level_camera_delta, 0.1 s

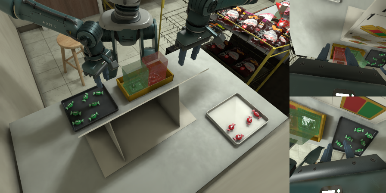R -159 525 459, 0 100 -1, -43 0 -90, 36. L 164 444 498, 0 100 0, -85 1 -52, 49. Base. Camera 652, 1 81 59, 100 -1 0

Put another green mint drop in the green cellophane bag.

R463544476500458501500 L500499500 B500500500
